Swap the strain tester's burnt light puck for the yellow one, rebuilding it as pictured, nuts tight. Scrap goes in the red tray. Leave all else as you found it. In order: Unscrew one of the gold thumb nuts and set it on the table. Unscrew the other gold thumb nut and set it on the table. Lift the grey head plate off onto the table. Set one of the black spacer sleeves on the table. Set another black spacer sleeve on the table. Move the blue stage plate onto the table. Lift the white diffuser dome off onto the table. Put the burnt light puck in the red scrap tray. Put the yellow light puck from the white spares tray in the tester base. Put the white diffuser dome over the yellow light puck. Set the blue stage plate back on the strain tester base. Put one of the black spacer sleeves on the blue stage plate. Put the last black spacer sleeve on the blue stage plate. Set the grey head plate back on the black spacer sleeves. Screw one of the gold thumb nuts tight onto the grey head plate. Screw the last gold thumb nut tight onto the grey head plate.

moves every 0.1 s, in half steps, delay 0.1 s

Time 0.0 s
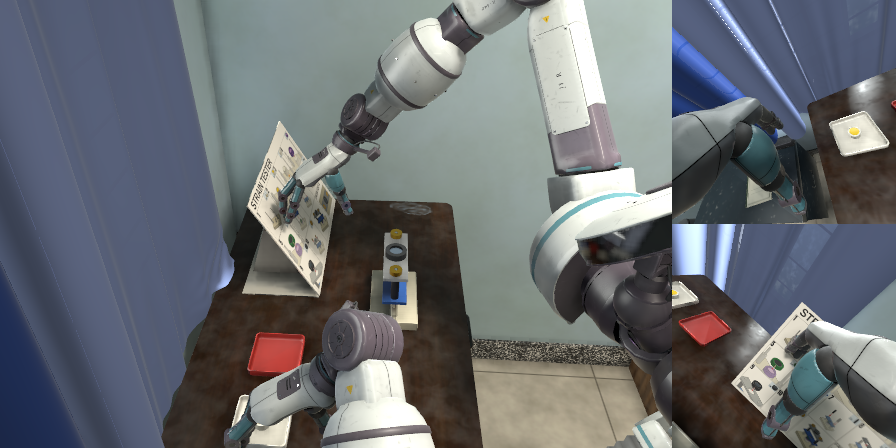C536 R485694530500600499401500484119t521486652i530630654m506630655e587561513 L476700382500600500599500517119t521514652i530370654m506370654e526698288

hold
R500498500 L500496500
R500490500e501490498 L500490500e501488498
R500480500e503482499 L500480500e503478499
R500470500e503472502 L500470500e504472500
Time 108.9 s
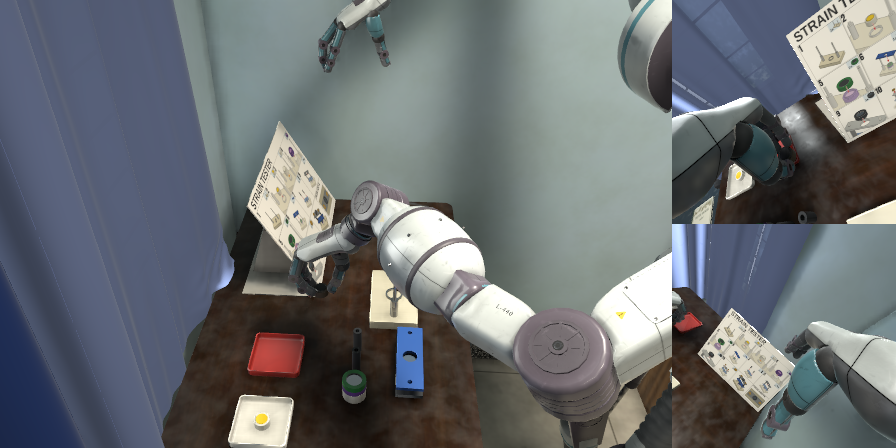C536 R510626590500600500401500484119t521486652i530630654m506630655e614495574 L485707476499600500600501492023t522463653i533419654m509421654e570646373

L419554451e502504506
L420552453e499502513
L426554455e498504517
L443562465e501512520
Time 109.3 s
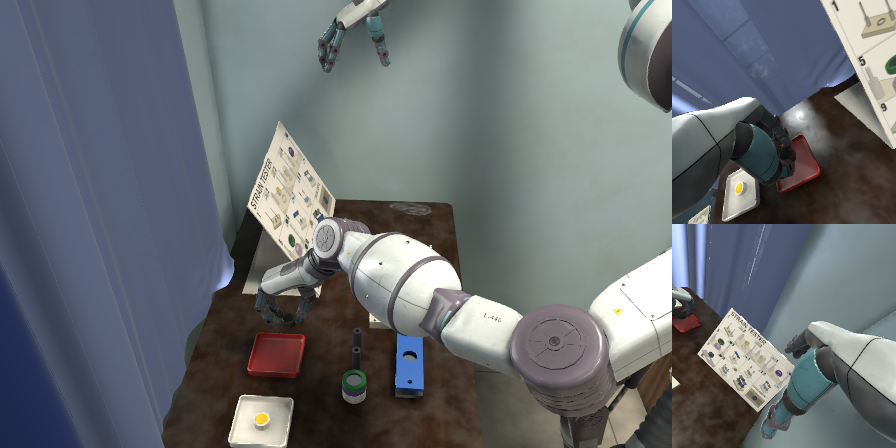C536 R510626590500600500401500484119t521486652i530630654m506630655e614495574 L468718465500600500600500492023t522463653i533419654m509421654e570646375

L465566478e504518524
L485556491
L495538497
L502522501
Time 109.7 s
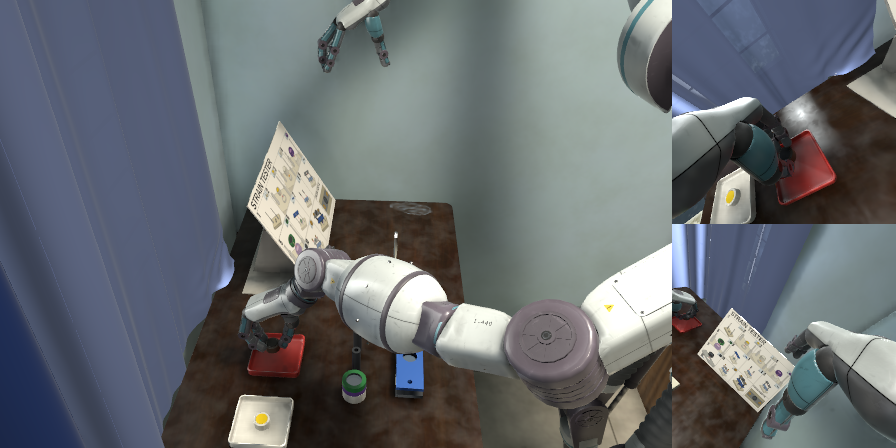C536 R510626590500600500401500484119t521486652i530630654m506630655e614495574 L461730460499600500600501492023t522463653i533419654m509421654e570648380

L502510501
hold
hold
hold
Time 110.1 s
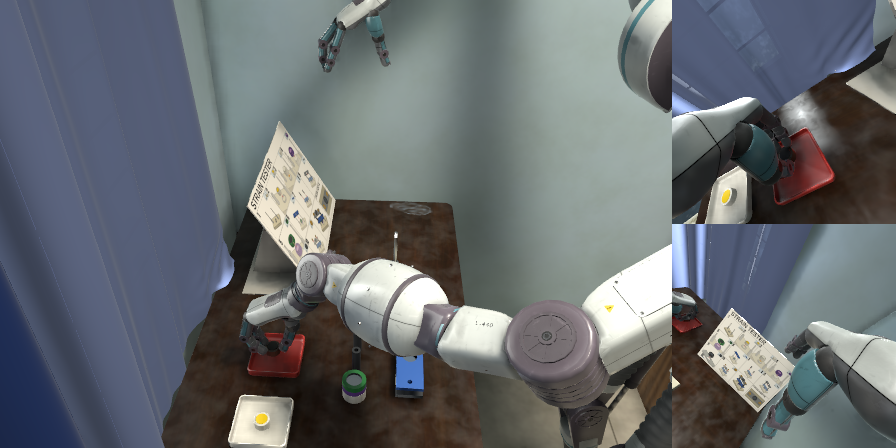C536 R510626590500600500401500484119t521486652i530630654m506630655e614495574 L461732460499600500600501492023t522463653i533419654m509421654e570650381

hold
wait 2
L500504500500502500500
L500510500
L500512500
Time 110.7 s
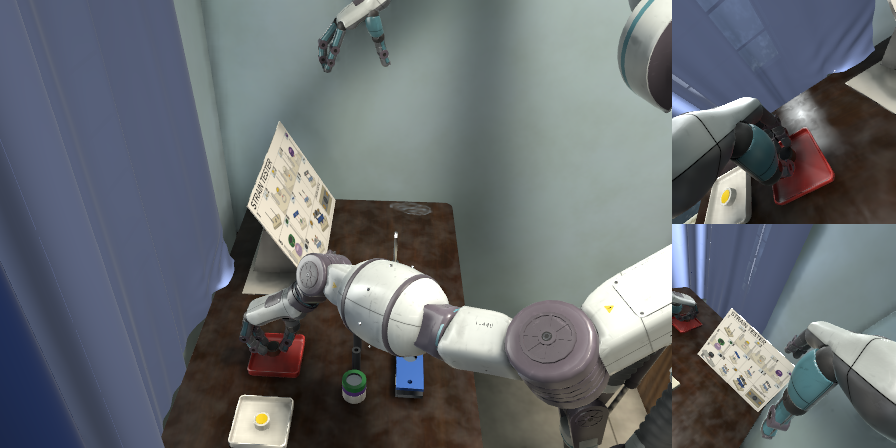C536 R510626590500600500401500484119t521486652i530630654m506630655e614495574 L461732460499600500600501492023t522463653i533419654m509421654e570650381

L500510500
L500510500
L500510500t499488497i499506498m500507497
L500510500
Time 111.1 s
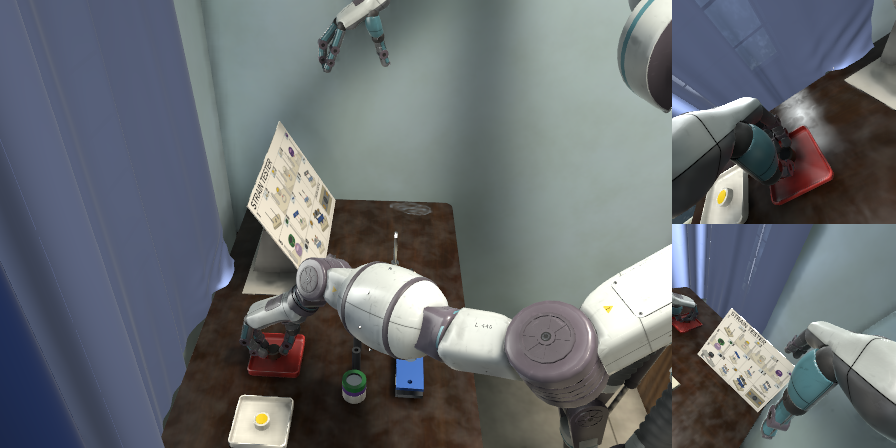C536 R510626590500600500401500484119t521486652i530630654m506630655e614495574 L461734460499600500600501492023t522463653i533419654m509421654e571651382

L500510500
L500510500
L500510500
L500510500
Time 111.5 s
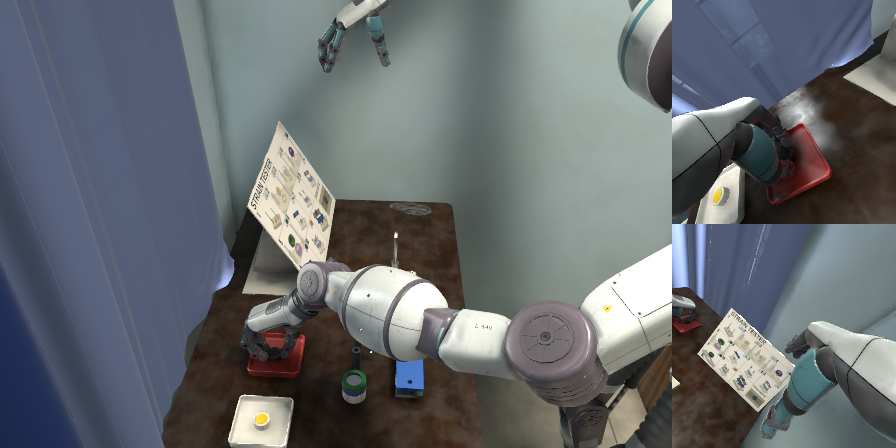C536 R510626590500600500401500484119t521486652i530630654m506630655e614495574 L461737461499600500600501492023t521464653i533420654m509421654e571652383

L500500500
hold
hold
hold
